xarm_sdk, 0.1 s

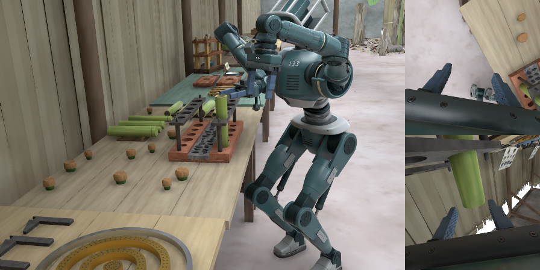R 445 14 993, 100 0 -5, 0 100 0, 58. L 585 379 1074, 18 -2 -98, 3 -100 2, 77. Base. Camera 1429 1380 1350, -51 -81 -30, -84 54 -5
right.set_servo_cartesian([445.1, 14.4, 992.7, -176.3, 87.2, -176.1])
right.set_gripper_position(449)
left.set_servo_cartesian([585.3, 378.6, 1074.3, 178.8, -10.1, 1.7])
left.set_gripper_position(592)
base.move(0.0, 0.0, 0.0)

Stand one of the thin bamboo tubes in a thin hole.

right.set_servo_cartesian([432.1, -7.0, 1033.7, -180.2, 82.2, -180.1])
left.set_servo_cartesian([584.9, 378.7, 1074.7, 178.8, -10.1, 1.7])
base.move(0.1, 0.2, 0.0)
